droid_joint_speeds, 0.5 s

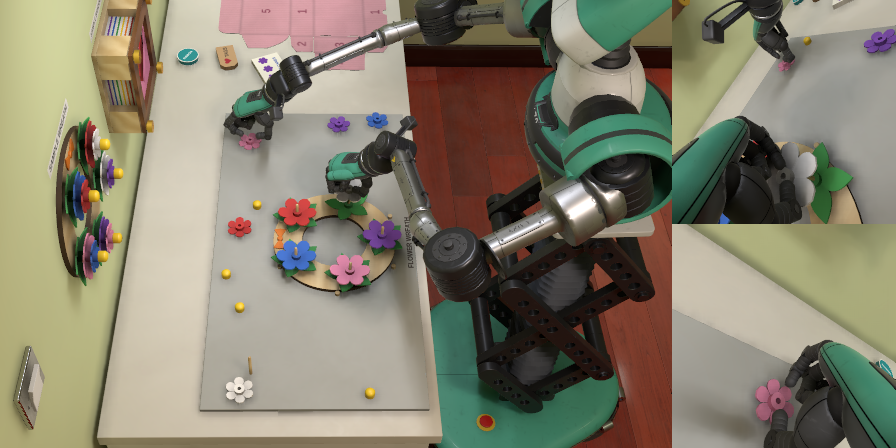R joints 61 34 -69 57 41 -48 46, 660 -277 25, 0 1 -100, 98 -21 0, 15, tips 17 26 106, 17 68 108, 6 44 74, -10 40 66, -21 39 60. L joints 71 24 -94 103 36 -61 61, 444 -67 79, 0 1 -100, -86 51 1, 5, tips 18 -31 107, 18 -59 108, 7 -44 70, -9 -41 62, -21 -39 56. Torso joints 328. Base. Camera 521 1194 1491, -3 -64 -77, -100 1 2

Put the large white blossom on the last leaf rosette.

[0.00, 0.00, 0.00, 0.00, 0.00, 0.00, 0.00, 0.84, 0.000, 0.000, 0.000, 0.000, 0.000, 0.000, 0.000, 0.000, 0.000, 0.000, 0.000, 0.000, 0.000, 0.000, 0.000, -0.03, -0.06, -0.01, -0.04, -0.03, 0.02, 0.00, 0.95, 0.000, 0.000, 0.000, 0.000, 0.000, 0.000, 0.000, 0.000, 0.000, 0.000, 0.000, 0.000, 0.000, 0.000, 0.000, 0.000, 0.000, 0.000, 0.000]
